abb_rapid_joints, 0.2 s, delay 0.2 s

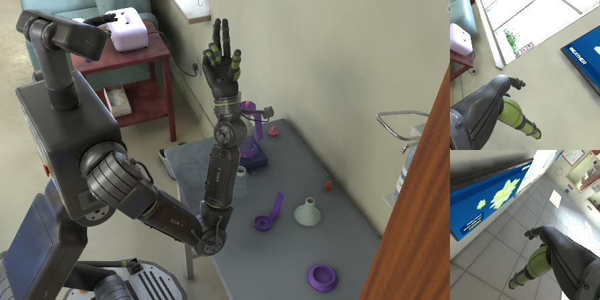R joints 32 13 -3 130 -60 19 -43, 374 -163 585, 0 -12 99, 26 96 12, 96, tips 15 -12 123, 23 106 124, 6 106 125, -10 40 66, -21 39 60. L joints 0 19 77 135 76 -75 72, 315 477 358, 86 -50 13, -51 -86 5, 96, tips 15 12 123, 23 -106 124, 6 -106 125, -10 -40 66, -21 -39 60. Torso joints 407. Base. Camera -137 -935 1095, 40 62 -68, 84 -54 0
T_ROB_R: MoveAbsJ [32.1,13.2,-3.3,130.5,-59.6,19.4,-42.7], vmax, fine, tool0;
T_ROB_R: g_MoveTo 96.0;
T_ROB_R: Set_thumb [15.1,-12.3,123.0];
T_ROB_R: Set_index [23.2,105.5,124.3];
T_ROB_R: Set_middle [6.1,106.3,125.3];
T_ROB_R: Set_ring [-10.1,40.3,66.4];
T_ROB_R: Set_little [-21.1,39.4,59.7];
T_ROB_L: MoveAbsJ [0.5,19.2,76.8,134.7,76.0,-74.6,72.0], vmax, fine, tool0;
T_ROB_L: g_MoveTo 96.0;
T_ROB_L: Set_thumb [15.1,12.3,123.0];
T_ROB_L: Set_index [23.2,-105.5,124.3];
T_ROB_L: Set_middle [5.9,-106.2,125.3];
T_ROB_L: Set_ring [-10.1,-40.1,66.4];
T_ROB_L: Set_little [-21.1,-39.4,59.6];
Set_torso [407.2];
Set_base [0.0,0.0,0.0];

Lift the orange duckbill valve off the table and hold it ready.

T_ROB_R: MoveAbsJ [37.7,15.2,-7.6,128.2,-48.1,6.4,-22.3], vmax, fine, tool0;
T_ROB_R: Set_thumb [14.9,-12.0,123.1];
T_ROB_R: Set_index [23.1,105.6,124.2];
T_ROB_R: Set_middle [5.9,106.3,125.3];
T_ROB_R: Set_ring [-10.2,40.3,66.6];
T_ROB_R: Set_little [-20.8,39.3,59.6];
T_ROB_L: MoveAbsJ [0.5,19.3,76.8,134.7,76.0,-74.6,72.1], vmax, fine, tool0;
T_ROB_L: Set_thumb [15.0,11.9,123.1];
T_ROB_L: Set_index [22.6,-105.6,124.2];
T_ROB_L: Set_middle [5.5,-106.2,125.3];
T_ROB_L: Set_ring [-10.2,-40.4,66.6];
T_ROB_L: Set_little [-20.8,-39.3,59.6];
Set_base [-0.1,-0.1,0.0];
